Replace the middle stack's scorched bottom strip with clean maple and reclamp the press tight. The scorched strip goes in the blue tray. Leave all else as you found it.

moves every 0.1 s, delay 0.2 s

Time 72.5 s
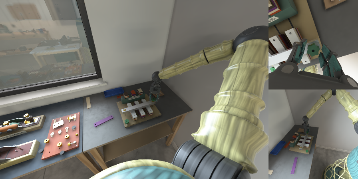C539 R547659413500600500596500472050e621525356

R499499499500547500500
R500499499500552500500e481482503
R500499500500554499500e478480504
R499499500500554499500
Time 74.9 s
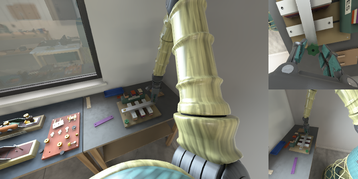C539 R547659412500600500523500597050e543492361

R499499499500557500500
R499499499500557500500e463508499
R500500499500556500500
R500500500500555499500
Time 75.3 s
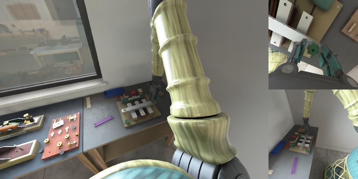C539 R547659412500600500588500547050e527494361

R499500500500545499500
R498499500500530500475e467513498
R500499499501515500500
hold
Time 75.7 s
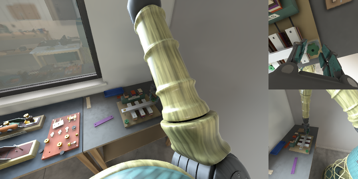C539 R547659412500600499596500471050e510500360

R500500500500500500500
hold
R500500500
hold
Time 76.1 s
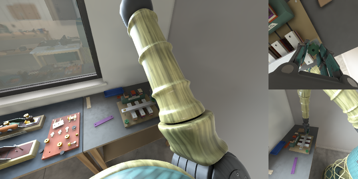C539 R547659412500600500591500458034e505502360

hold
R500500500500482500500
R500500500500463500500
R501500500500451500500
R501500500500445500500
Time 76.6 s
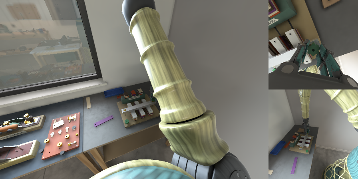C539 R547659412500600500597500475034e507501360

R500500500500442500500
R500500500500441500500
R500500500500441500500
R500501500500442500500
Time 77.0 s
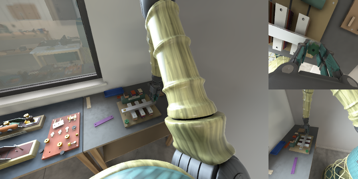C539 R547659412500600500584500554034e522495361

R500501500500442500500
R500501500499442501500e539498501
R500501500499442501500
R500501499499442501500
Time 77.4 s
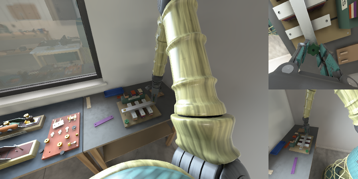C539 R547659413500600500513500599034e537493361

R500501499499443500500e538502501
R499501499499442500500
R500501499499442501500
R500501499499442500500
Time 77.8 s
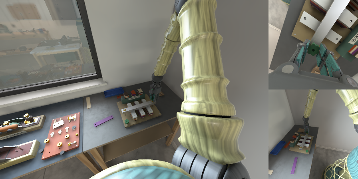C539 R547659413501600501434500575034e553492361

R500501499499442500500
R500501499499442500500
R500501499499442500500e544514499
R500501499499443500500
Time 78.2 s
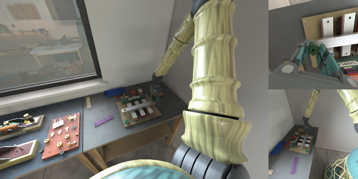C539 R547659413500600501400500497034e568494361

R500501499499443500500
R500501499499442500500e546522498
R500501499500442500500
R501502499500442501500e544526496
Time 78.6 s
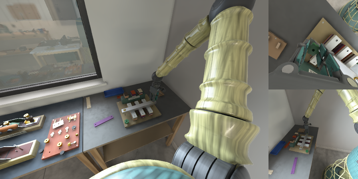C539 R547658413500600500437500422034e586500360

R500502500499442501500e543528496
R500502500500442500500e538528496
R500502500500443501500
R500502500499445501500e531526496
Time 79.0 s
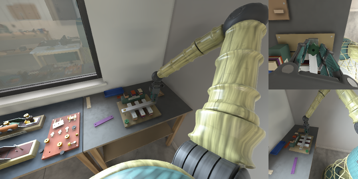C539 R547658413500600500518500402034e604510358

R500501500499445500500
R500499501500447500500e523522496
R500498501500457500500
R500497501499470500500
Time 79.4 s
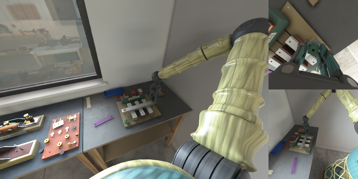C539 R547658413500600500585500447034e616520356

R500497500500484500500
R500498500500494500500
R500499500
hold
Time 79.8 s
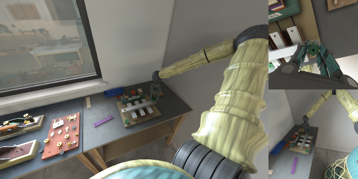C539 R547657413500600500598500483034e621524355

hold
R499496499
R500490499
R501485497500510500500e503491493
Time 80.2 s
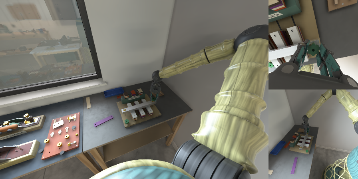C539 R547657413500600499599500483034e622525355

R502482494500524500500e500484491
R503487490500538499500e495478491
R504493488500548499500e488475493
R505499487500552499500e483473495
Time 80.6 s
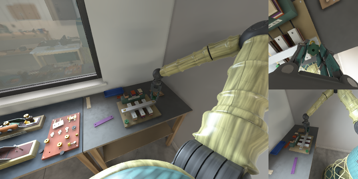C539 R548651411499600500592500460034e622521352

R506502487500553500500e479473497
R507505487500554500500e475474500
R506507487499555499500e471474502
R506510487499556499500e464476505
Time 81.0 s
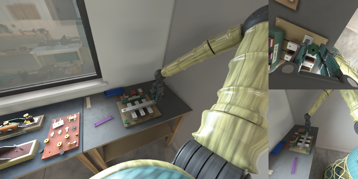C539 R551651406500600500538500407034e615509350

R506513487500556500500e459478507
R506518486500556500500e454482511
R506522486500556499500e449488516
R506530488500551499500
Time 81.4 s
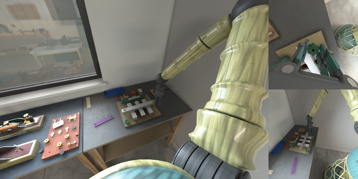C539 R554657400500600500457500410034e601499352

R504540490500541500500
R503542493500528500500
R502534497
R501521499501503500500
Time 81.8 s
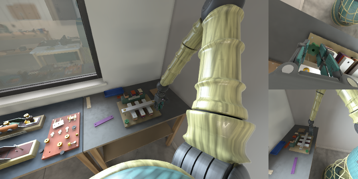C539 R556674395500600499408500460034e575501364

R500510499
R499503499
hold
hold
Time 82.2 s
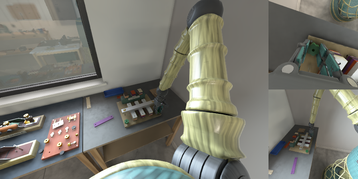C539 R556680395500600500407500463034e571506368

hold
R500500500
hold
hold
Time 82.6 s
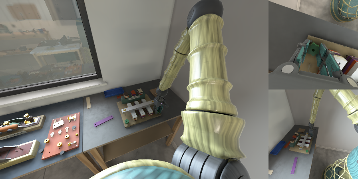C539 R556680395500600500407500463034e571506369

hold
hold
hold
hold
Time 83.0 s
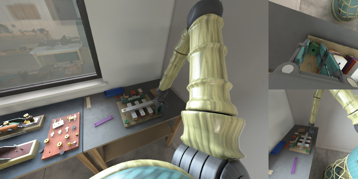C539 R556680395500600500407500463034e571506368

hold
R500500500500500500514
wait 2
R499499499
hold
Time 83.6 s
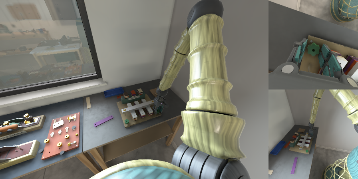C539 R556680395500600500407500463048e571506368

hold
hold
R500494500
R500486500500500500508
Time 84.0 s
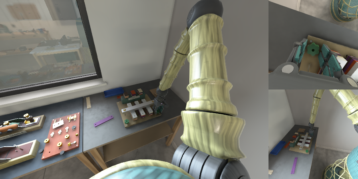C539 R556680395500600500407500463048e571506368

R500473499
R498463499500498500500
R488459500500488500500
R476461502500475500500
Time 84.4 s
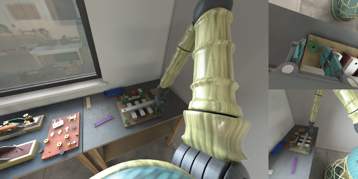C539 R556672395500600500407500463056e573501364

R463468504499462500500e520491485
R455476504499452500500e520502494
R451485505500447500500e516511504
R450491505500446500500e511518511
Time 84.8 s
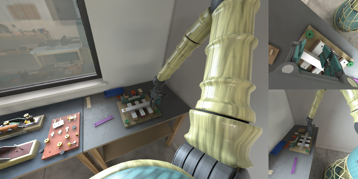C539 R545656397500600500431500427056e581492355

R450499505500446500500e504524518
R452508505500449501500e497527523
R462520503500460501500e489528525
R476529502500474501500
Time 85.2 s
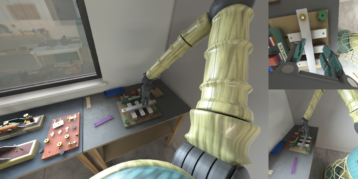C539 R523654399501600500505500400056e585499359

R489530500500487501500
R496525499
R500515499
R500507499
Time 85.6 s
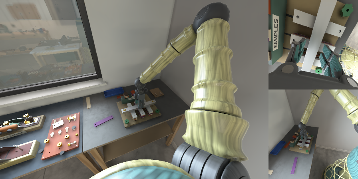C539 R514665399501600500538499408056e579509368

hold
hold
R500500500
hold
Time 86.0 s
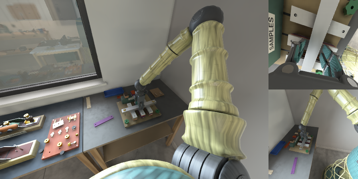C539 R514668399500600500537500407056e576511371

hold
hold
R500500500
R501501500
R501501501
R501501501500501500500
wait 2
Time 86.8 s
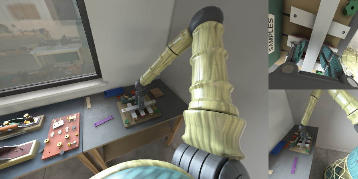C539 R515669400500600500537500407056e576512371

R499499499500500500469
hold
hold
hold
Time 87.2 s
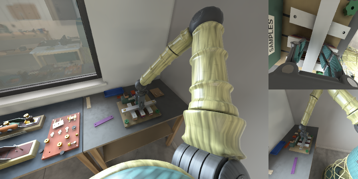C539 R515669400500600500536500407056e576512371

hold
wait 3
R500495500
R500490500
R499483499
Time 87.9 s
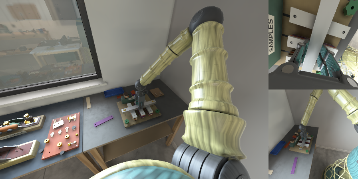C539 R515669400500600500537500407036e576512371

R499477499e514490490
R499475499e515490489
R499473499e513490489
R501476496
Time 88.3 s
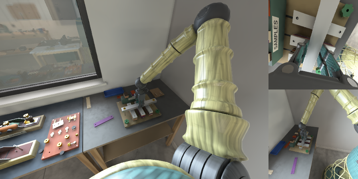C539 R515663400500600500536500407036e579509368

R502480491
R506488480
R509495473
R512501469e502493492
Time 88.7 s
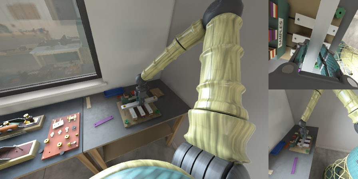C539 R516655397500600500536500407036e584505363

R511504470e500493493
R511507470e495494496
R511509470e491495498
R510510471e488496500
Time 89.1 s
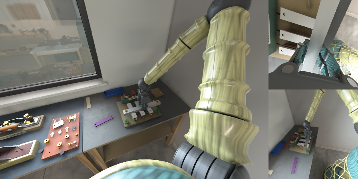C539 R521657385500600500536500407036e584500360

R510512472e484496501
R510514474e481501504
R509517476e482505508
R508520480e487513513
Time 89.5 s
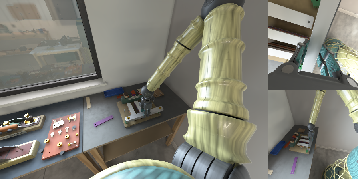C539 R525664373500600500536500407036e578498361

R506524484e498523516
R503527490e506532518
R501528495e509535518
R500523498e508530514
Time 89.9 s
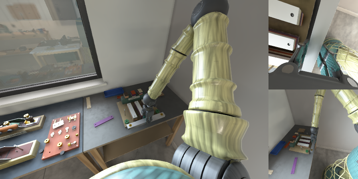C539 R529675366500600500537500407036e574504367

R500517499e506523510
R499508499e503514505
R499502498e501506501
Re500501499
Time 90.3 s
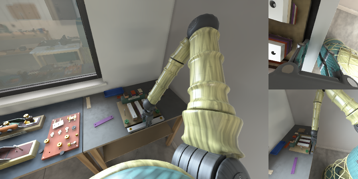C539 R529686365500600500537500407036e577517373

R500497499
hold
hold
R500500499500500500510
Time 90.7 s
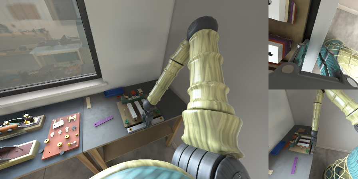C539 R529686365500600500537500407036e578519375

hold
hold
hold
R500499500
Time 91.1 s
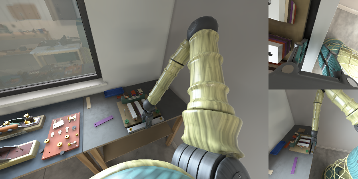C539 R529687365500600500537500407046e578519375

R500493500
R499485499
R499472499
R499461500500502500504
R496457509500512500500
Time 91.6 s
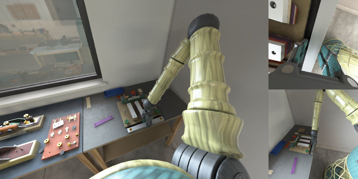C539 R529684365500600500537500407046e577516373

R491461518500524499500e497465475
R487471530500538499500e503482484
R484482538500550500500e500493494
R483491542500554500500
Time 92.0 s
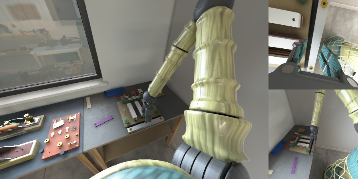C539 R527667369500600500520500402050e574498363

R482496541500554500500
R482500540500553500500e474504509
R484504537500549500500e472506510
R489509529500538500500e473508510
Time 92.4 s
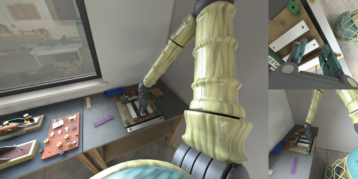C539 R520661386500600500446500416050e569496362

R492511519501526500500e478508509
R496509509501513500500e486506506
R499505502
hold
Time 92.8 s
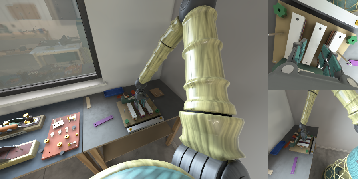C539 R515665399500600499408500460050e559500366

R500500499
hold
hold
hold
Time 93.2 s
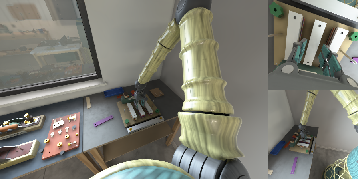C539 R514666399500600500407500463050e557501367

R500505500
R501511501
R501520501
R500526500
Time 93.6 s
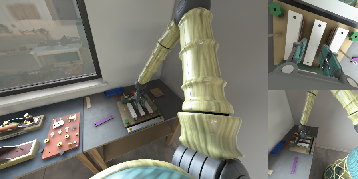C539 R514667400500600500407500463050e556501368

R500525499
R500519500
R500511500
R500505499
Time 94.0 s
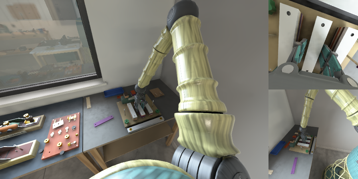C539 R515677400500600500407500463050e551508372

R499501499
hold
hold
R500500500500500500475
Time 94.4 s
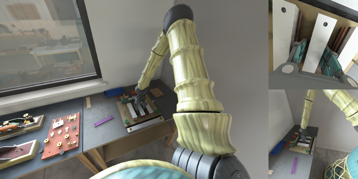C539 R515680400500600500407500463050e548510374

hold
hold
hold
hold
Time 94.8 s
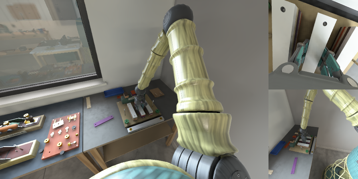C539 R515680400500600500407500463035e548510374

hold
R500494499
R500488499
R500481499e513487492
R500476500e517485490
R500475500e517485489
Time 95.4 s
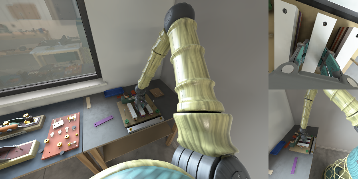C539 R515678399500600500407500463035e549508373

R499475499e515485489
R494473495e511483487
R488470490
R478471482
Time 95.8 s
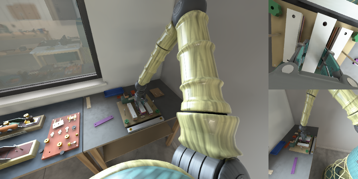C539 R515668400500600500407500463035e556502368

R469473474
R463479469e471480484
R461486467e468485487
R461492467e463489488
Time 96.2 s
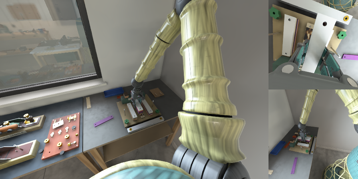C539 R504655391500600500407500463035e549490359

R460498467e458492489
R460505466e452497491
R461511467e448502492
R464520470e443509493
